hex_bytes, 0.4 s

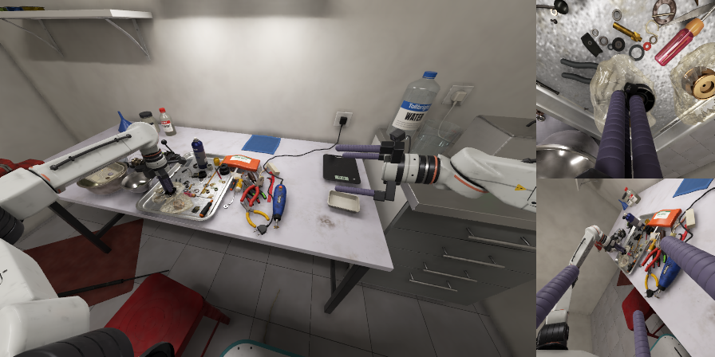R 200 286 390, -85 25 46, 50 13 86, 116. L -423 531 552, 0 100 0, 65 0 -76, 10. Camera 1313, 0 65 76, 100 0 0

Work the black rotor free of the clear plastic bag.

800800800800800800000800800800800800800FFF
